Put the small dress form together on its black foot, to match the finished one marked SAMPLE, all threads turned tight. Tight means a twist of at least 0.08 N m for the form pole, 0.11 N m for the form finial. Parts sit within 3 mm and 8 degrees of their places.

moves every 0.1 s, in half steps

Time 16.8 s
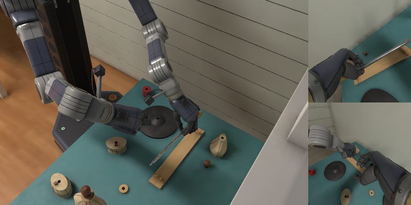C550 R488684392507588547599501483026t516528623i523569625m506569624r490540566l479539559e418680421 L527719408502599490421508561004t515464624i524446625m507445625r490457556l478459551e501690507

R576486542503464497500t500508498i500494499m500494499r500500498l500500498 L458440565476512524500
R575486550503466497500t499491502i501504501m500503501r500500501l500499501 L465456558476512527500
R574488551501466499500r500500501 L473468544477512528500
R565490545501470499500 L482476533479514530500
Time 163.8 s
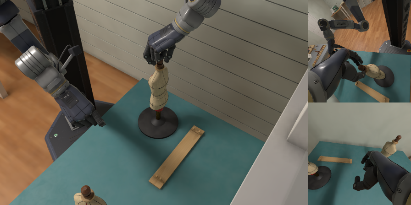C550 R459678389534591525559500419030t516516607i516578608m506544574r490540566l478540559e407687448 L506662434500600501597500523027t515474625i523432625m506433626r490458564l478461557e538606512

L497498501498394499500
L497498501498396499500r500501501l500500501e485486586
L496498502499406502500r500501501e483486566
L494498501497416501500e487492546
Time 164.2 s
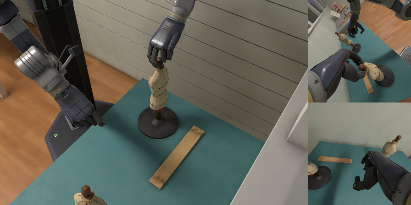C550 R459678389534591525558500419030t516516607i516578608m506544574r490540566l478540559e407687448 L506662434500600501555499584026t515474625i523432625m506433626r490459565l478461559e535605530

L494498501498422499500r500500501l501500501e491496528
L496498499500424500500e498500511
L497498501500424500500e504510493
L497498501500424500500e511524472
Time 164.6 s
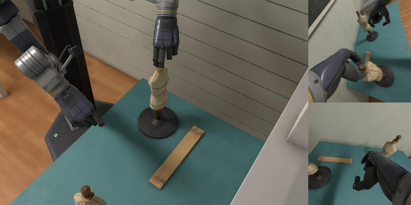C550 R459679389534591525558500419030t516516607i516578608m506544574r490540566l478540559e407687448 L505661434500600500500500600026t515474625i523432625m506433626r490459566l479461560e535605533

L497498501500420500500e519540448
L498498499500414500500e524546420
L498498499500408500500
L497500501501402498500
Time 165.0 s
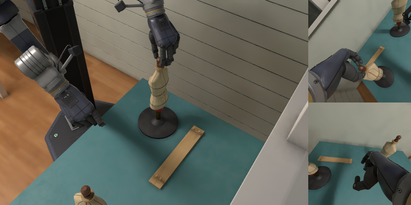C550 R459678389534591524558500419030t516516607i516578608m506544574r490540566l478540559e407687448 L505661434499600499440500580026t515474625i523432625m507433626r490459566l479461560e539612518

L497500501502398497500e490460362
L496498499501404498500e482462378
L497496501501440498500
L498498503504478498500
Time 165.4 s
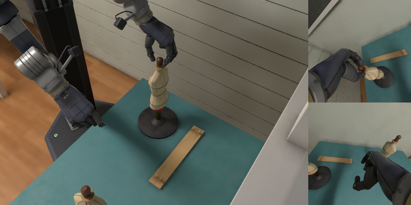C550 R459679389534591525558500419030t516516607i516578608m506544574r490540566l478540559e407687448 L505661433500600499405500530026t515474625i523432625m507433626r490459566l479461560e536605496

hold
hold
L499500502500500500500
hold
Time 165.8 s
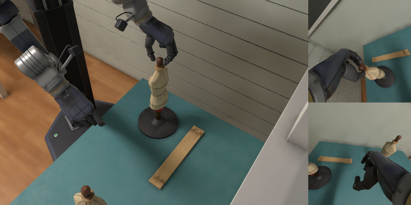C550 R459678389534591524558500419030t516516607i516578608m506544574r490540566l478540559e407687448 L505661434500600500404500528026t515474625i523432625m507433626r490459566l479461560e536605495

Lt500494500i500505500m500506500
L497500501
Lt500494500i500505500m500506500
Lt500499499i500505500m500501499
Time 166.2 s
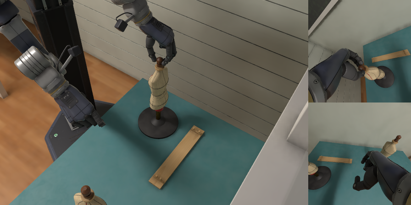C550 R459678389534591525558500419030t516516607i516578608m506544574r490540566l478540559e407687448 L505661434500600500404500528018t515470625i523437625m507438626r490459566l479461560e536605495

Li500505500
Li500505500
L496500502500524500500t500494499i500501499m500504499
L496500502502568501500t501487497i499503498m499506498r500500497l500500498
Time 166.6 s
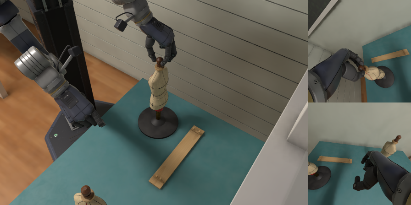C550 R459679389534591525558500419030t516516607i516578608m506544574r490540566l478540559e407687448 L505662434500600500406500535016t515470624i524440626m507438625r490459566l479461560e536605497

L498500503500598500500t501485496i499504498m499507498
L499500504497602501500i499505498r500500497l501500497
L499498502499598502500t500484495i499507498m500508497r500500497l501500497e494516623
L499500502500590500500t500483495m500509497r500500497e480472597
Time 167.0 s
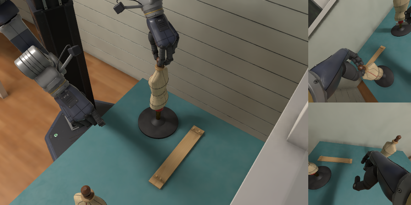C550 R459678389534591525558500419030t516516607i516578608m506544574r490540566l478540559e407687448 L505662434500600500446499584014t516468624i524440625m506438625r490459563l479461557e538611522

L500500500498582499500r500500497l500500498e481474573
L500498500497578501500r500500497l500500498
L500498500499578502500l500500498
L501500498499578502500t499483494r500499497l500499498
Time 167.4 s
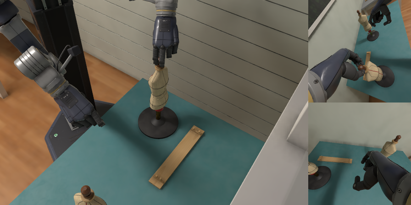C550 R459678389534591525558500419030t516516607i516578608m506544574r490540566l478540559e407687448 L505662434501600500512499599014t517468624i524440625m506439626r490460559l479460554e536613533

L501500498499584502500e510562473
L498500499500594500500
L499500497500602500500i498508497r499499499l500499499e514544428
L499500497502606501500
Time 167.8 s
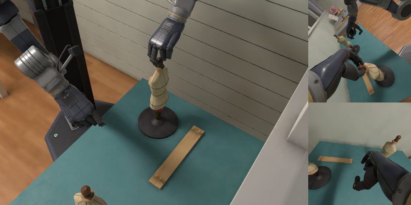C550 R459678389534591524558500419030t516516607i516578608m506544574r490540566l478540559e407687448 L506662434501600500573500569013t517468624i524440625m506439625r490459557l479459552e538624524

L498500496502610501500e509510398
L497500498500612500500t497484494r500499499l500499499
L497500498501612498500e494486391
L497500498503610499500e489450392
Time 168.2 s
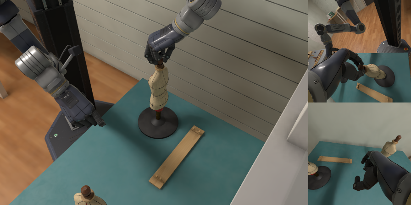C550 R459678389534591524558500419030t516516607i516578608m506544574r490540566l478540559e407687448 L506662434500600499600500493013t517468624i524440625m506439626r490458556l478458551e538625503

L495500497503610499500e480410403
L495500497501612498500e467398407
L495498497501586498500e467420430
L495498497503542499500t496484495
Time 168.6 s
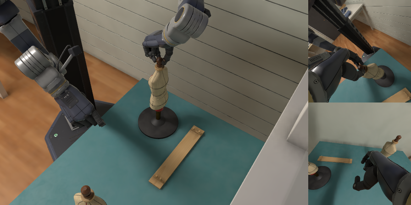C550 R459678389534591524558500419030t516516607i516578608m506544574r490540566l478540559e407687448 L506662434500600500571500430013t517468624i524440625m506439625r490457556l478458551e533607485

hold
hold
hold
L494498498t498492498i499504499m500505498e497490498
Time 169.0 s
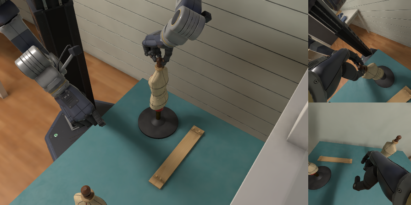C550 R459678389534591524558500419030t516516607i516578608m506544574r490540566l478540559e407687448 L506662434500600500564501423014t515468624i523440625m506438626r490457556l478458551e532606484

L494496498t501500500i500499500m500501500e495484497
Lt501501500i500498500m500499500e497490498
Lt500503500i500497500m500498500
L496498499500500500500t500504500i500497500m500496500
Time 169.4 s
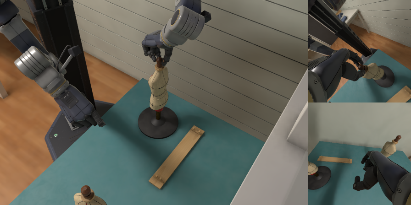C550 R459678389534591525558500419030t516516607i516578608m506544574r490540566l478540559e407687448 L506661434500600500564500423018t516470624i524437625m506437626r490457556l478458551e532604484

L497498501500492500500i500497500m500496500
L497500501500454500500e510500528
L498500503498412499500t500501500m500498500
L499500504500394500500t499501500i500499500r500502503l500500503
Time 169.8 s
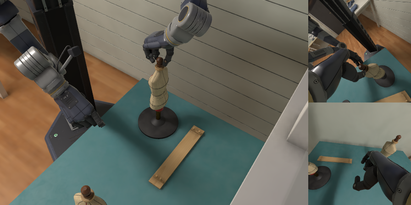C550 R459679389534591525558500419030t516516607i516578608m506544574r490540566l478540559e407687448 L505662433500600500586500449025t516473624i524434625m506433626r490457556l478458551e534604491

L499498504500390500500r500502506l501502505e524524599
L498498503500390500500i500499500m500500499r500501505l501503506
L497498501500388500500r500500503l500501503e508522608
L497496501500388500500r500500502l500500502
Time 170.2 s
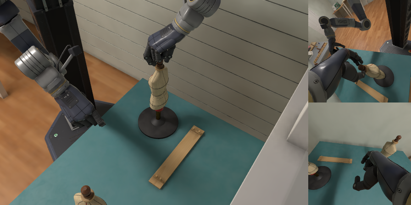C550 R459678389534591525558500419030t516516607i516578608m506544574r490540566l478540559e407687448 L506662434501600501596499528026t516474624i524433625m506433625r490459562l478460557e538607513

L496498502497392501500r500500502l500501502e487490597
L496498502497400501500r500500502l501501503e484488580
L496498502499410502500r500500502l500500501e486498558
L497498501500416500500r500500502l500500501e490502537
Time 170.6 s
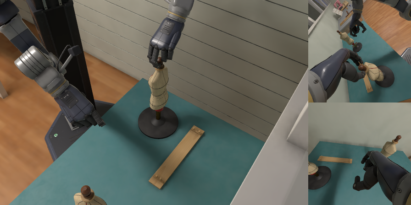C550 R459678389534591525558500419030t516516607i516578608m506544574r490540566l478540559e407687448 L506662434500600501550500586026t515474624i524433625m506433625r490459564l479461559e535605531

L496498499498420499500e493498522
L496498499498424499500e498498506
L496498499500424500500e508510488
L497498501500422500500e514526464
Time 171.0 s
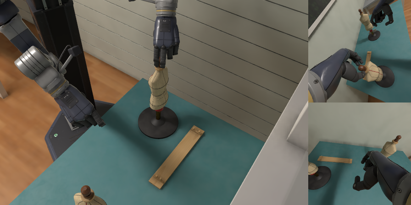C550 R459678389534591525558500419030t516516607i516578608m506544574r490540566l478540559e407687448 L505662434500600500494500600026t515474624i524433625m506433625r490459565l478461560e535606532

L497498501500420500500e521542442
L498498499500412500500e522550407
L498498499501402498500
L497498501501394498500
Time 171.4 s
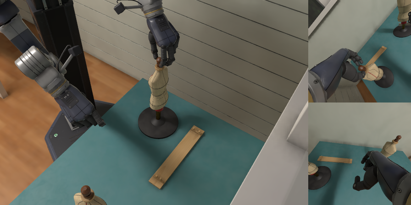C550 R459678389534591524558500419030t516516607i516578608m506544574r490540566l478540559e407687448 L505661434499600499434500576026t515474624i524433625m506433625r490459565l478461560e539613515

L497500501503392499500e481446361
L496498502503418499500e477436404
L498496503502462497500
hold
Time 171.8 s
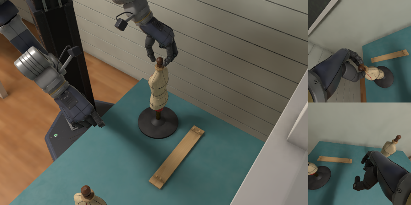C550 R459679389534591525558500419030t516516607i516578608m506544574r490540566l478540559e407687448 L505661433500600499404500528026t515474624i524433625m506433625r490459565l478461560e536604495

hold
hold
hold
Lt500495500i500505500m500504500
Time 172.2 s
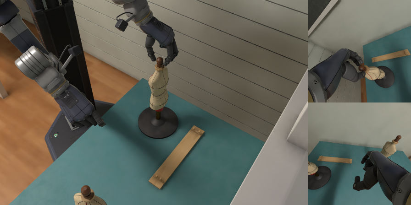C550 R459678389534591525558500419030t516516607i516578608m506544574r490540566l478540559e407687448 L506661434500600500404500528026t515474624i524433625m506433625r490459565l478461560e535604495

L497500501
Lt500495500i500506500m500504500
Lt499500500i500506500m501504500
L497500501i500506500m501504500
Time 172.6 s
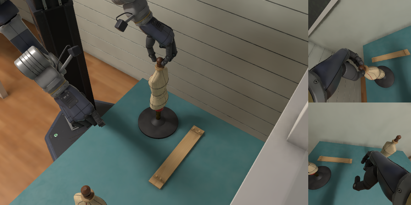C550 R459678389534591525558500419030t516516607i516578608m506544574r490540566l478540559e407687448 L505661434500600500404500528017t515470625i524439626m506437625r490459565l478461560e535604495

L497500501500506500500i500501499m500505500
L497500501500546500500t500495499i499502499m500501500e514518552
L497500501500586500500t501487497i499505498m499503498r500500499l501500498
L498500503500602500500t502482495i499508498m500505497r500500497
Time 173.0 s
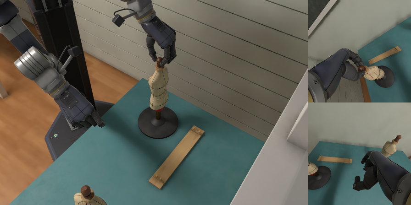C550 R459679389534591525559500419030t516516607i516578608m506544574r490540566l478540559e407687448 L505662434500600501418500558015t515470625i524441625m506439625r490459565l478461559e538607506

L498500503500602500500t502481494i499509497m500507496l501499497e501530627
L499500502499594502500t501483494m500507497r500500497e484488612
L500500500499584502500r500500497l501500498e478462586
L498498499497578501500l500500498e484490557
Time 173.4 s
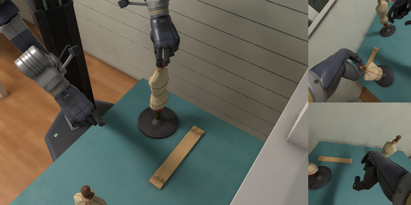C550 R459678389534591525558500419030t516516607i516578608m506544574r490540566l478540559e407687448 L505662434500600501469499595013t516468624i525442625m506439625r490459562l479460556e536606529

L498498499497578501500r500500497l500500498
L501498498499578502500
L501498498499582502500r500499497l500499498
L499498497500590500500
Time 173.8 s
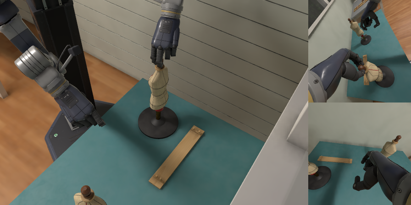C550 R459678389534591524558500419030t516516607i516578608m506544574r490540566l478540559e407687448 L505662434500600500535500594013t517469624i525442625m506439625r490459559l479460554e536617532

L499498497500598500500e514550438
L497498498500604500500t499484495r499499498l500499498
L497498498500608500500e511520407
L498500496502610501500
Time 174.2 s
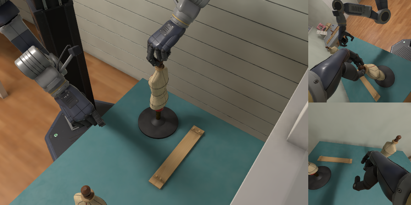C550 R459678389534591524558500419030t516516607i516578608m506544574r490540566l478540559e407687448 L505662434500600499590500544013t517468624i525442625m506439625r490458556l478459551e539625517

L497500498502612501500e498496386
L495500497503612499500e491468389
L495500497501610498500e484428396
L495498497501610498500e473402406
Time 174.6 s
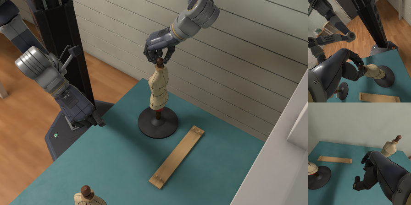C550 R459678389534591524558500419030t516516607i516578608m506544574r490540566l478540559e407687448 L506662434500600500593500463013t517468624i525441625m506439625r490458556l478458551e537618495

L494498498501604498500e464402417
L494498498502564501500e472440448
L495498497502524501500
L496498499t498484495i497509497r500499500
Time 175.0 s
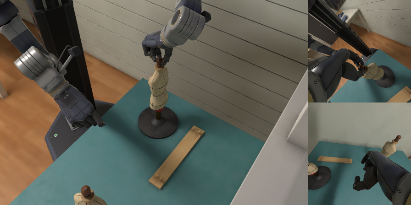C550 R459679389534591525558500419030t516516607i516578608m506544574r490540566l478540559e407687448 L506662434499600500565500424013t517468624i525441625m506439625r490458556l478458551e532605484

hold
hold
Lt498488497i498507498m500505498
L494496498t499496499i500503499m500502499e496490495
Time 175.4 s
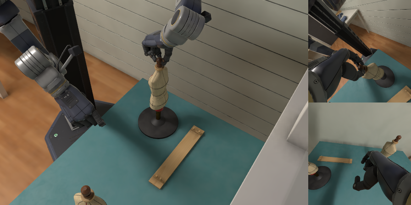C550 R459678389534591524558500419030t516516607i516578608m506544574r490540566l478540559e407687448 L506662434499600500564500423014t516468624i524441625m506439625r490457556l478458551e532605484

Lt500501500i500499500m500499500e496490495
Lt500502500i500498500m500498500
Lt500503500i500497500m500497500
L494498498500492500500t500504500i500496500m500496500
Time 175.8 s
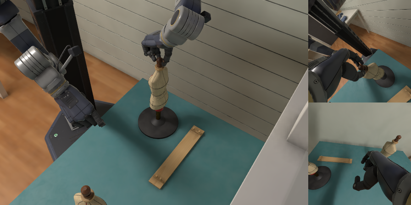C550 R459679389534591525558500419030t516516607i516578608m506544574r490540566l478540559e407687448 L505662434499600500564500423020t517471624i525437626m506436625r490457556l478458551e532604484

L496498499501454498500t499504500i500494499r500502503l500501504e509496527
L499500502501412498500t499502500i499494499r500502506l500501503
L499500504500392500500i499497500m500499500r500501504l501502506
L499498504500390500500r500500502l501501503e525528600
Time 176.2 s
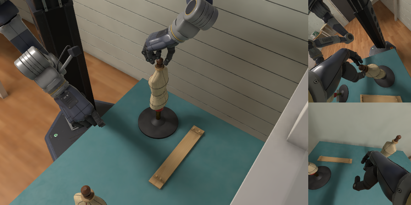C550 R459678389534591525558500419030t516516607i516578608m506544574r490540566l478540559e407687448 L505662434500600500597500477027t516474624i524431625m506433625r490459561l478460556e536604496

L498498503500390500500t499500500i500501500r500500502l500500503e519534603
L497498501499390502500i500501500l500500502
L497496501498388499500r500500502
L496496502500390500500r500500502e487488597
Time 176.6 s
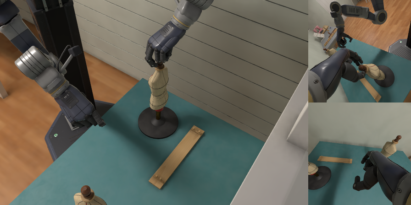C550 R459678389534591525559500419030t516516607i516578608m506544574r490540566l478540559e407687448 L506662434501600501582499557027t515474624i524432625m506433625r490459563l478461558e538606519

L496498502499400502500r500500502l501500501e486496577
L497498501497410501500r500500502e486498558
L497498501498416499500e488494540
L496498499500422500500e493494522
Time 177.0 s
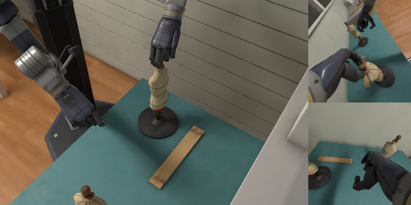C550 R459678389534591525558500419030t516516607i516578608m506544574r490540566l478540559e407687448 L505662434500600500529500596027t515474624i524432625m506433625r490459565l479460559e535605532

L496498499500424500500r500501501e499498504
L497498501500424500500e506510487
L497498501500422500500e514524464
L497498501500420500500e520542439
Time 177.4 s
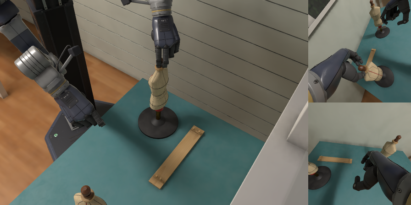C550 R459678389534591524558500419030t516516607i516578608m506544574r490540566l478540559e407687448 L505662434499600500473500596027t515474624i524432625m506433625r490460566l479460559e536607530

L498498499500412500500e522552407
L498500499501402498500
L497500501501394498500
L497498501501392498500e482452362
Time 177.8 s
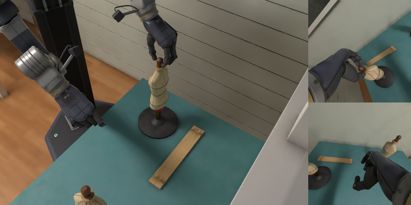C550 R459679389534591525558500419030t516516607i516578608m506544574r490540566l478540559e407687448 L505662434499600499415500552027t515474624i524432625m506433625r490460566l479460559e539611507

L497498501502418497500e478452398
L497496501502462497500
L498498503503490499500
hold
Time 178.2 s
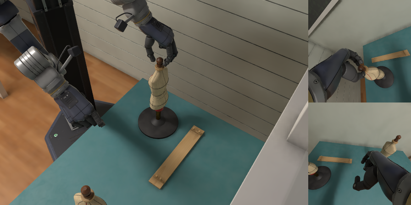C550 R459678389534591525558500419030t516516607i516578608m506544574r490540566l478540559e407687448 L505661434500600499404500528027t515474624i524432625m506433625r490460566l479460559e536605494

hold
hold
L497500501t500495500i500505500m500505500
L497502501
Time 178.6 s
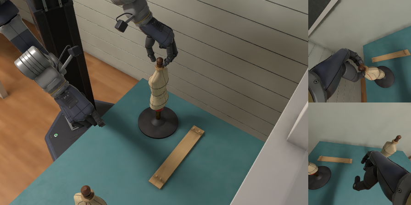C550 R459678389534591525558500419030t516516607i516578608m506544574r490540566l478540559e407687448 L505662434500600500404500528022t515472624i524435626m506435625r490460566l479460559e536605494

Lt500495500i500505500m500505500
Lt500500499i500505500m500505500
Lt500501500i500505500m499500500
L496498502500508500500i500505500m500499500
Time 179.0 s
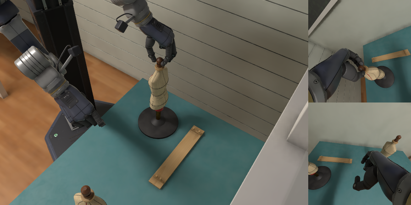C550 R459678389534591525558500419030t516516607i516578608m506544574r490540566l478540559e407687448 L505662434500600500404500528018t515472624i524441626m506438626r490460566l479460559e536605494

L496500502500546500500i500506500
L496500502499586502500t500497499i500502499m500503499
L497498505499602502500t501492498i499503498m500506498r500499498l500500499
L497498505498602499500t501487496i498505497m500508497r500500497l500500497e501532627
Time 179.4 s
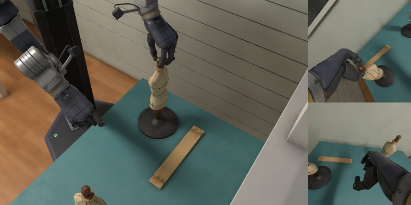C550 R459678389534591525558500419030t516516607i516578608m506544574r490540566l478540559e407687448 L505662434499600501438499578015t516470624i524442625m506438625r490460565l479460559e539610513

L496498502498594499500t501484495i498509496m500509496r500500497e489510605
L497498501500586500500i498509497r500500497e486496584
L497496501497582501500t499486496r500500497l501499498e486502562
L499496502497580501500m499508497r500500497l501499498
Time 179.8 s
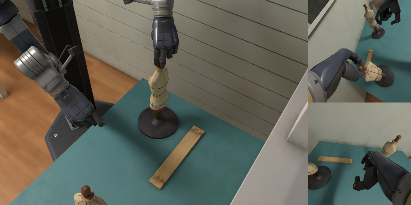C550 R459678389534591525558500419030t516516607i516578608m506544574r490540566l478540559e407687448 L505662434500600501498499600013t516469624i523443625m506439625r490460561l479460555e536611531

L499498502497578501500r500500497l501499498e499538516
L500498500499580502500r500499497l500500498
L500496500500588500500e511552469
L500498500500594500500r500499498l500500498
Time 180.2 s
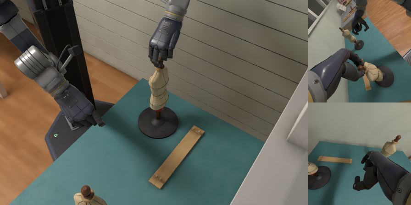C550 R459678389534591524558500419030t516516607i516578608m506544574r490540566l478540559e407687448 L505662434500600501550499587013t516469624i523443625m506439625r490459558l479459553e537620530

L500498500499600502500e512538427
L500498500499608502500
L498498499500612500500t498485495r500499499l500499499e507506395
L499498497500612500500
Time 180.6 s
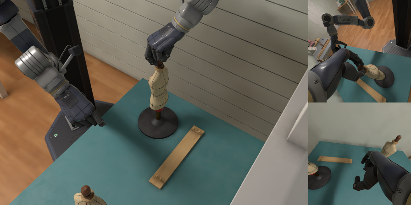C550 R459679389534591525558500419030t516516607i516578608m506544574r490540566l478540559e407687449 L505662435500600500599500516013t516469624i523442625m506439625r490458557l478459552e539626512

L498498499500610500500e493472393
Re501500498 L497498498500610500500r499499499e486430400
L497498498501612498500e476402405
L497498498501606498500e465398415
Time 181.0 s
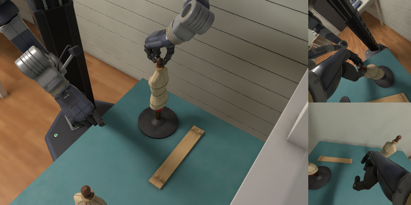C550 R459678389534591524558500419030t516516607i516578608m506544574r490540566l478540559e407687448 L506662435500600500579500438013t516469624i523442625m506439625r490458556l478458551e536614491

L495496497500570500500e472438444
hold
hold
hold
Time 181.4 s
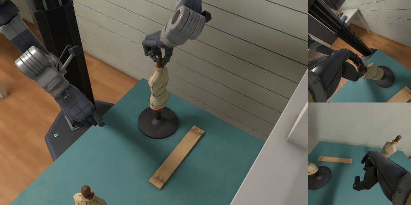C550 R460678389534591524558500419030t516516607i516578608m506544574r490540566l478540559e407687448 L506662435500600500564500423013t516469624i523442625m506439625r490458556l478458551e533606485

Lt497486496i499508497
Lt498489497i499506498m500506498
Lt499496499i499502499m500502499e496490495
L494496498t500501500i499499500m500499500
